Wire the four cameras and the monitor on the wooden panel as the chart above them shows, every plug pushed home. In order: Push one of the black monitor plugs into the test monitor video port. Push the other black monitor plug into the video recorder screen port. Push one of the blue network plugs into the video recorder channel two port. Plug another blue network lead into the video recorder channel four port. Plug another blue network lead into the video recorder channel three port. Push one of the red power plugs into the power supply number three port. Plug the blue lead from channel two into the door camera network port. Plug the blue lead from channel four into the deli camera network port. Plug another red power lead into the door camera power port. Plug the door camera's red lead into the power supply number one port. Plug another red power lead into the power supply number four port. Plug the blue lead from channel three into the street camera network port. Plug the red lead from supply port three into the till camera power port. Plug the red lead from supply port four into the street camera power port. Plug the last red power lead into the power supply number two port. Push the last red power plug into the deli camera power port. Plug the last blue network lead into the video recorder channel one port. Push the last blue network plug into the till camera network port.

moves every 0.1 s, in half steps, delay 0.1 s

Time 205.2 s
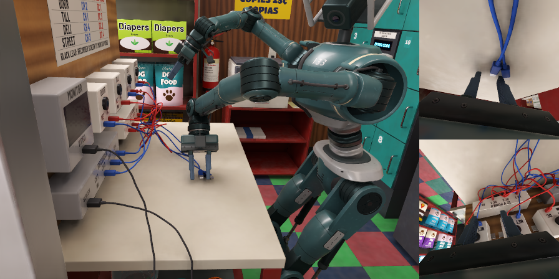C522 R467552527442582498503500400050e545500585 L497611437505582443600500509045e529530411

L513500516500500500516
L512500518
L511498520
L504490515
L497480508500500500468
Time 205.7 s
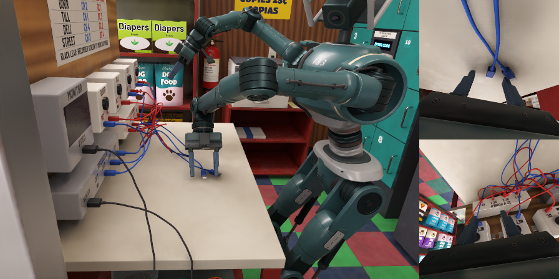C522 R467552527442582498503500400050e545500585 L500610441505582443600500509061e528530414

L492474509
L490470515
L489468516
L490472515
L493484510
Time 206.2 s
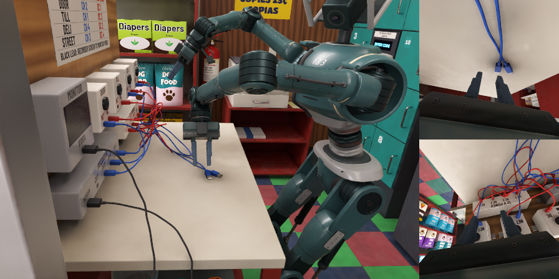C522 R467552527442582498503500400050e545500585 L497602445505582443600500509029e528527416

L498494503
hold
hold
hold
L506506492500496500500
L512512482500492500500
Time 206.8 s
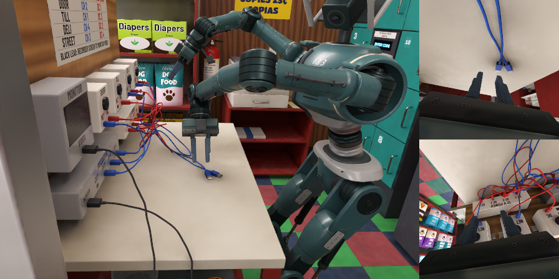C522 R467552527442582498503500400050e545500585 L497601445505582443600500510029e528526417

L521516473500486500500
L524518468500484500500
L522518471500486500500
L516516480500490500500
L510518490
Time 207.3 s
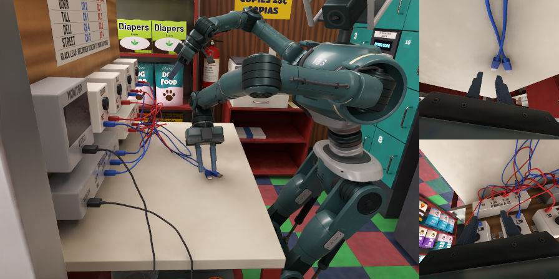C522 R467552527442582498503500400050e545500585 L503606438512582444598500522029e529528410

L502522497498498499500
L499522502
L499516504
L500508510
L501502516
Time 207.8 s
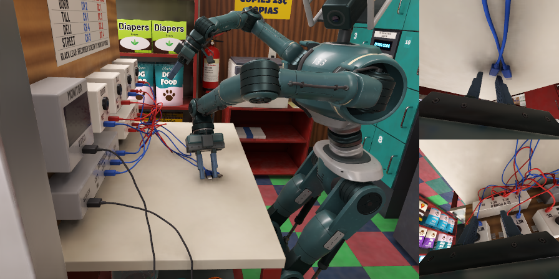C522 R467552527442582498503500400050e545500585 L503611438513582444597500523029e529531411

L500500522
L497500522
L495500521
L495500518
L496500512
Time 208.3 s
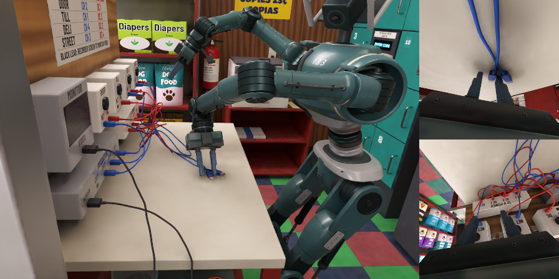C522 R467552527442582498503500400050e545500585 L502611444513582444597500523029e528533416

hold
hold
hold
L498500503
L495500507
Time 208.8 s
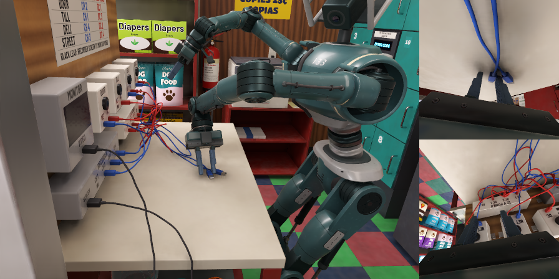C522 R467552527442582498503500400050e545500585 L502611444513582444597500523029e527533416

L495500511
L495502511
hold
L499500502
hold
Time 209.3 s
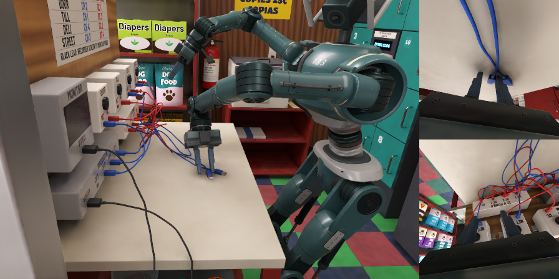C522 R467552527442582498503500400050e545500585 L501611447513582444597500523029e527533419

hold
L501502498
L502506497502500501471
hold
hold
hold
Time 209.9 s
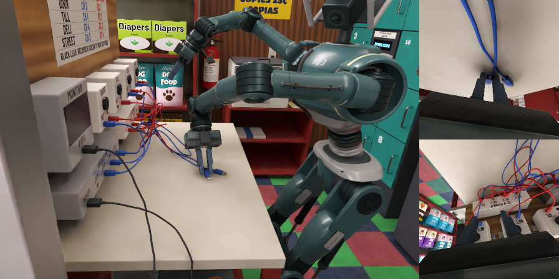C522 R467552527442582498503500400050e545500585 L501611446513582445597501523015e527533418

hold
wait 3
L500500500499500497510
L500498500499500497508
L500498500500500500500
hold
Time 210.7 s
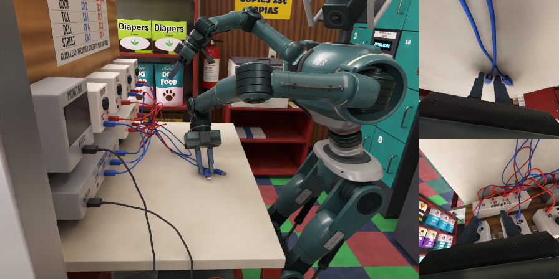C522 R467552527442582498503500400050e545500585 L501611446514582444597500523022e527533418

L500500493
L501500488
L500502493
L499504497
hold
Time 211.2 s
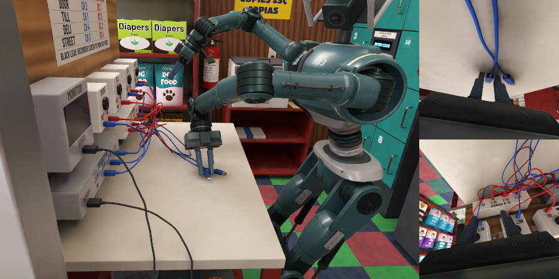C522 R467552527442582498503500400050e545500585 L501611445513582444597500523022e527533417

hold
hold
L500502500500500500478
hold
hold
hold
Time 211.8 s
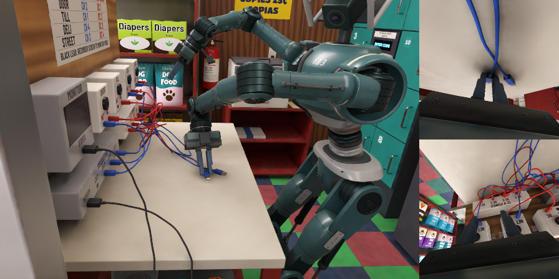C522 R467552527442582498503500400050e545500585 L501611445513582444597500523014e527533417

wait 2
L500498500
L501492498
L497476493500504500500
L492462487500512500500
L481452475500528500500e510456478
